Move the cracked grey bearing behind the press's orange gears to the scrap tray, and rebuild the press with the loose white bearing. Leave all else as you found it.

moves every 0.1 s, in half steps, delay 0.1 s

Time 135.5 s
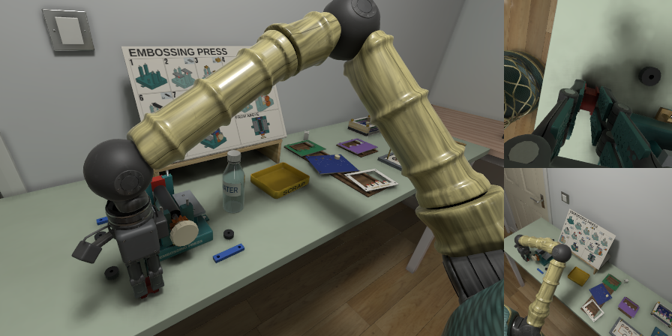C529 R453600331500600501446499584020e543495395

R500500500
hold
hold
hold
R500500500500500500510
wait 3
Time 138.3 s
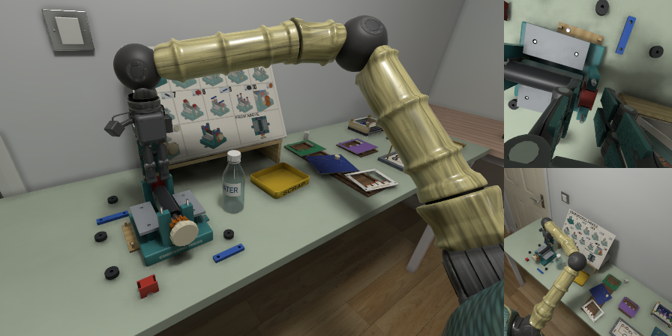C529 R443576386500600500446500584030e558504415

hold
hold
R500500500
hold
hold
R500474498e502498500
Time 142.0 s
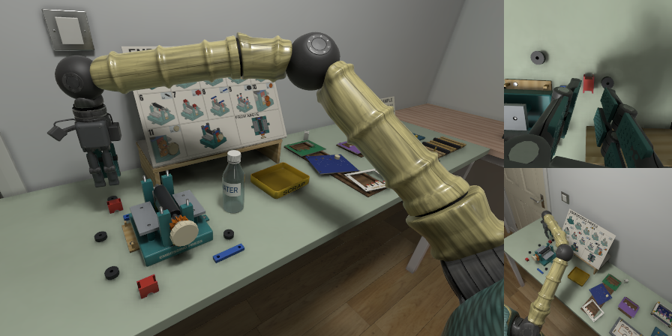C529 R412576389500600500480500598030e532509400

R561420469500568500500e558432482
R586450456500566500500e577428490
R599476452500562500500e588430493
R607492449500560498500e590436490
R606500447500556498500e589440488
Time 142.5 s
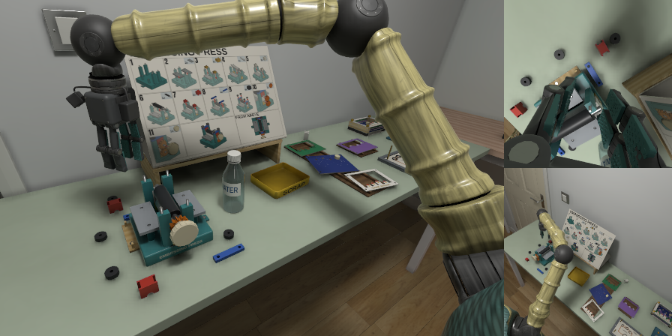C529 R435564378499600501540500592044e553490396

R603508449500554498500e584446483
R588536458500560498500e565456476
R563564468498562498500
R533578482498548498500
R511572494500530498500
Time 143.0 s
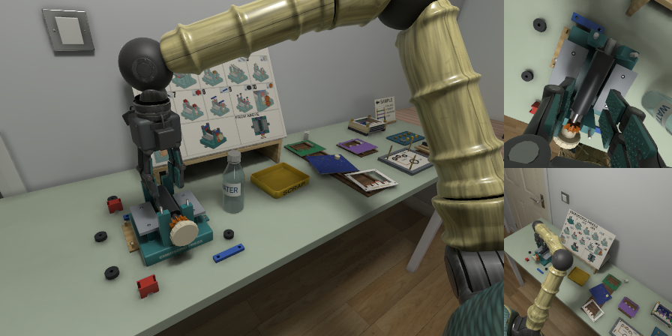C529 R455575368500600500580500560044e567480390

R502558500500514500500e482506499
R498542500500504500476e485510509
R500520500
hold
hold
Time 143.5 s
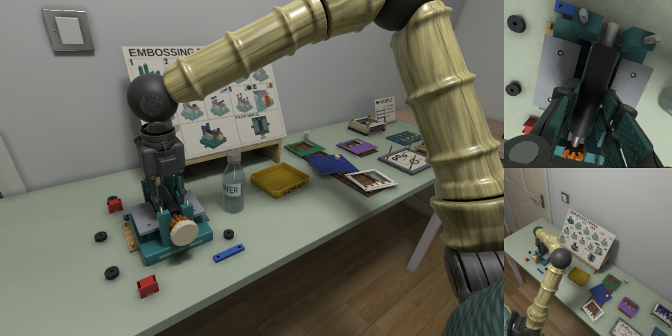C529 R455585368500600501584500554029e564481390

hold
hold
R500472500
R500444500
R502426498
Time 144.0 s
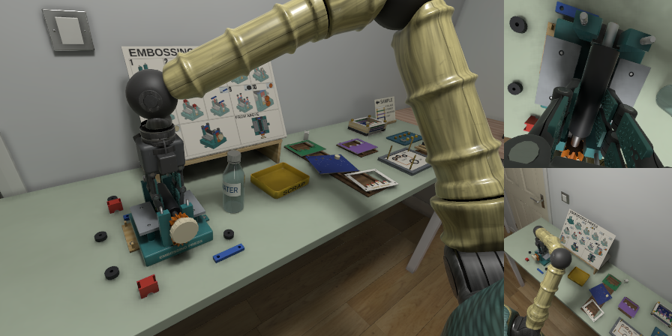C529 R455579368500600500584500554029e566479389

R499422496e519490495
R481424485498500498500
R460430470
R434458447498500498500
R414486430e414512450
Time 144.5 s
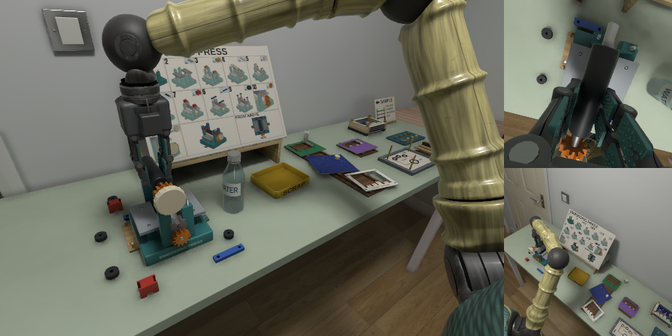C529 R447561362501600499584500554029e562478383

R403500424498500498500e403522448
R404502426e403526446
R405504423498500500500e407530443
R409514425498500500500e409536445
R422544437496500501500
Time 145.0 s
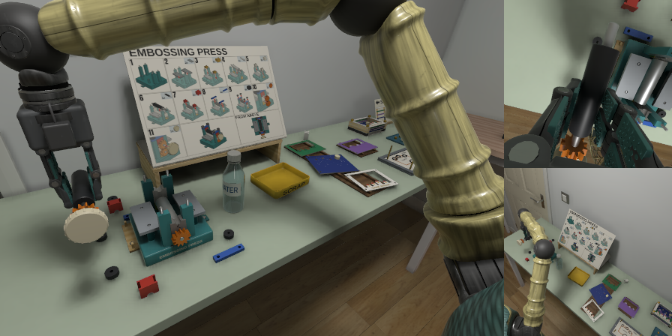C529 R421563341503600497584499554029e535485367

R439574452496500501500
R465596476496500501500
R488610492e465534510
R500610502498500500500e475532519
R503604504e476530514
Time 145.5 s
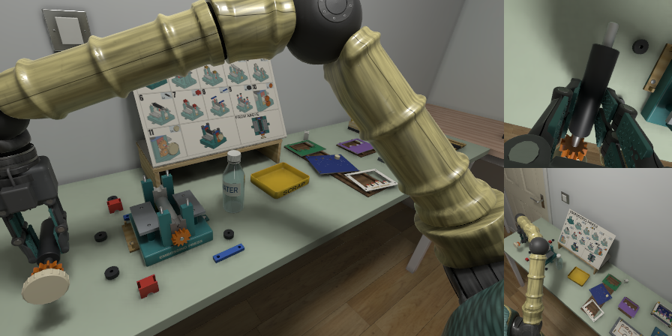C529 R412589335504600495584500555029e522496365

R502576502e481522509
R502546502
R502522502
R502514500
hold
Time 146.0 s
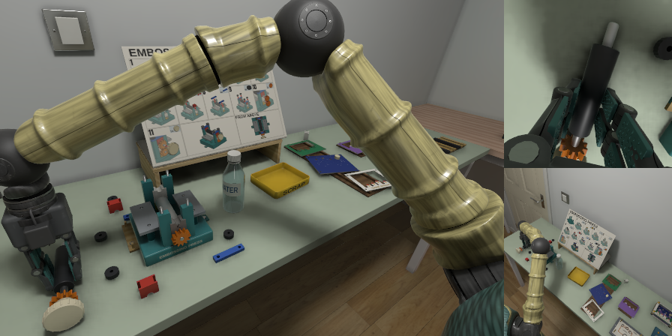C529 R412602335504600494584500555029e519500366

hold
hold
hold
R500500500
R500502500
R500504500
R500498500
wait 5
R500500500500500500512
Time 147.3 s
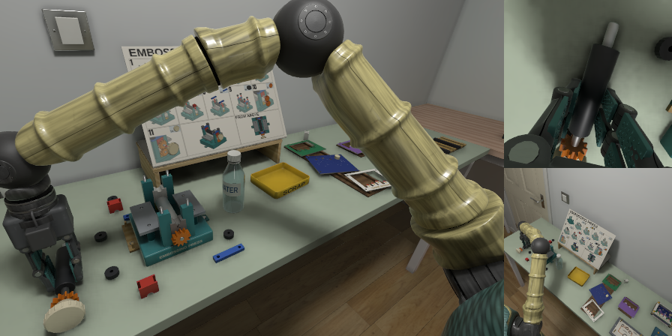C529 R412602335504600494584500555029e518500366

hold
hold
hold
R502484498500498500500
R502456498500494500500
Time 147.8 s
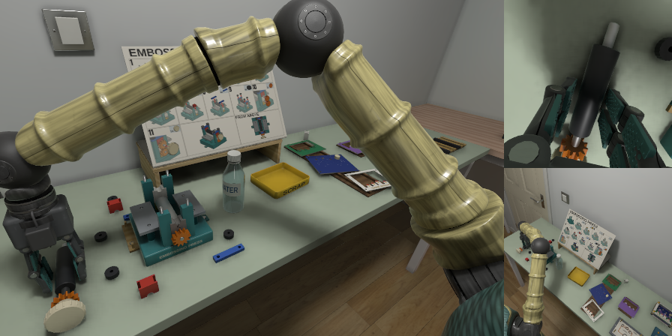C529 R412601335504600494583500555042e519499366

R500426500500482500500
R500404500500466500500e520486509
R505394503502452502500e523484514
R511392506502446502500e527482517
R533404512502442502500e540478530
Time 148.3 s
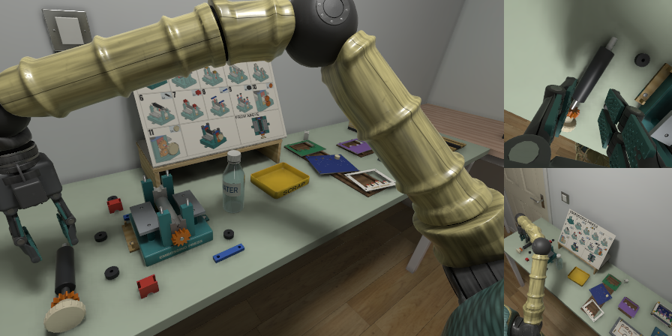C529 R414576336504600497560500580042e525495368

R559424526500436502500
R584450540500436502490
R599474545500442502500
R606492546500448500500e588490586
R604500547500450500500e587500588
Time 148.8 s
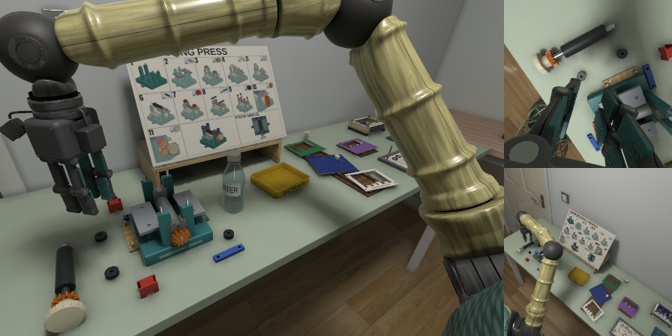C529 R436564346503600500508500600032e546488387

R604504549500448500500e589508588
R606506546500448502500e591514588
R588528539500448502500e571528581
R559566526500446500500e537542569
R531586515500454498500e507544552
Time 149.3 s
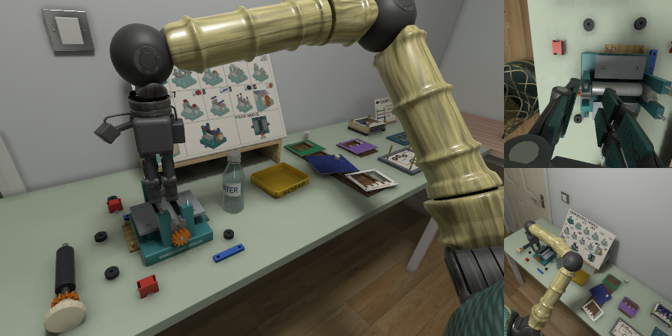C529 R460570357500600500459499591032e566494409

R511580504500470498500e489534532
R504560499500484500500
R500542498500494500500
R500524498500498500480
hold
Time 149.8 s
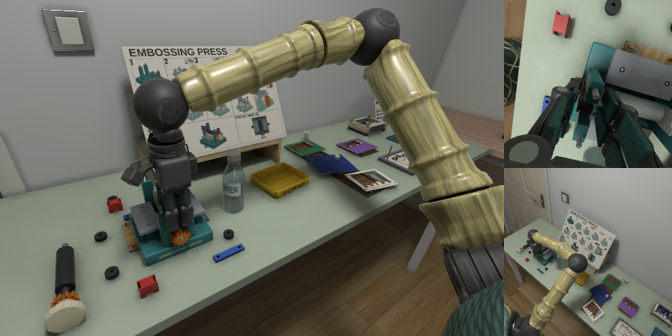C529 R462586357500600500445500584030e564500414

hold
R500500500
hold
hold
hold
R500474500
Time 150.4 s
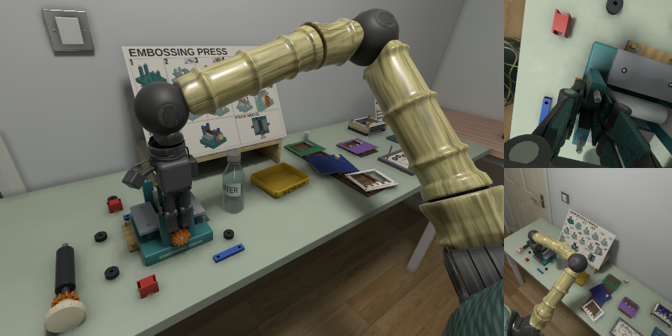C529 R462586357500600500445500584020e564500414

R500448500500502500500
R500432500e515488495
R500428500500500500500
R500424500
R507420503
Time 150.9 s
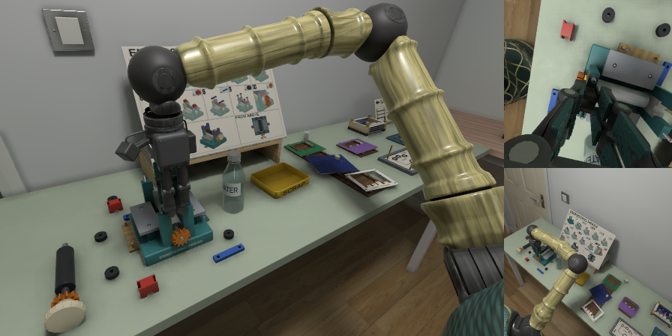C529 R462569358500600499445501584020e568496412

R542434517
R580454537e584504536
R607476552e604522557
R616494557e610534562
R612502561e612544559
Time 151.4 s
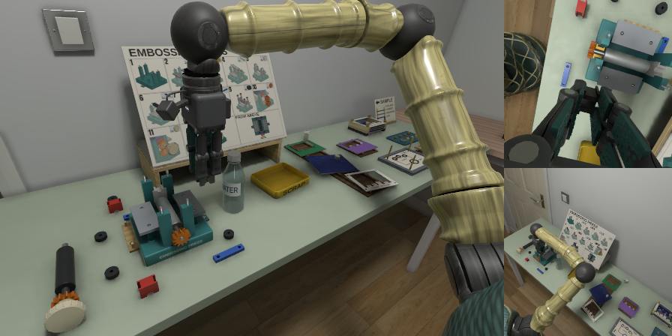C529 R483558368499600500446500584020e591498422

R610500570e610556558
R602500583502502498500e606568558
R590500594e597578556
R575500604
R565500612
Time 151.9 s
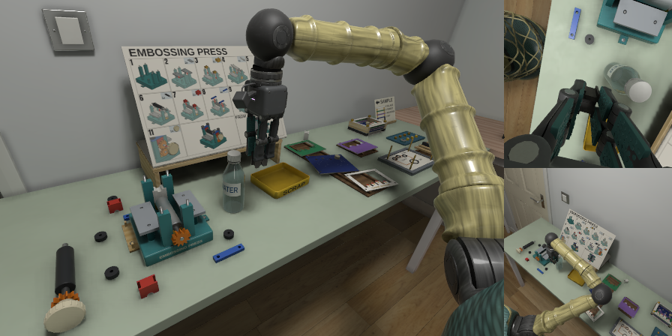C529 R509558391499600499446500584020e619518438

R557500618e562588542
R550502621e550596540
R546512622e534616545
R545526614e518634546
R534554587e511632539
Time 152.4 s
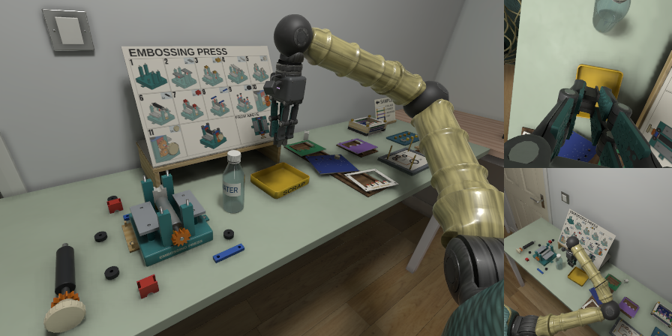C529 R523560423499600499446500584020e631548450

R522584557e511616527
R509600527e519588515
R503604506
R499600496500502500500
R499590496
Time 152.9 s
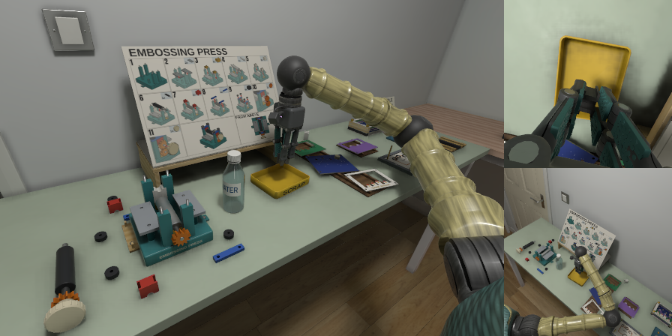C529 R526586431500600500447500585020e635571454

R500568500
R500544502
R500524500
R499512496
hold
